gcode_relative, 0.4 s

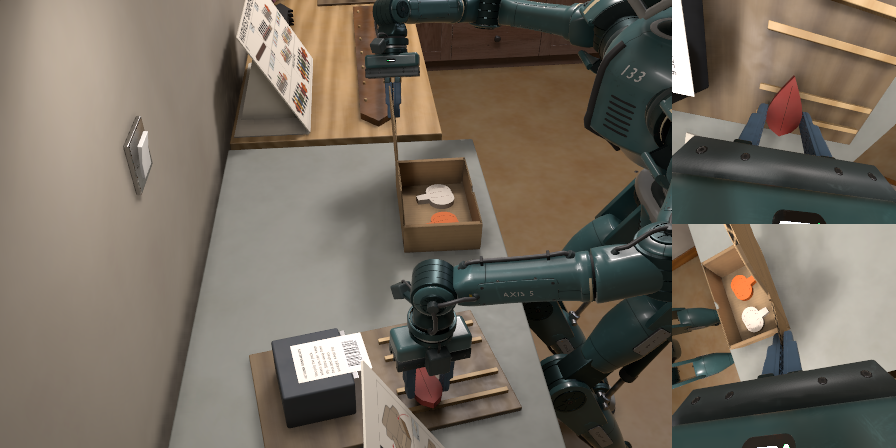R 518 -157 170, 0 49 -87, 99 -15 -8, 2. L 507 473 47, 1 0 -100, -97 -22 -1, 44. Base. Camera 605 1173 927, 3 -78 -62, -100 0 -5

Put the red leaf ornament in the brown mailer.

T1 G91 G1 X0.0 Y0.0 Z0.0 A0.0 B0.0 C0.0 S0.0
T2 G91 G1 X-11.9 Y-52.6 Z51.6 A0.0 B0.0 C0.0 S33.3
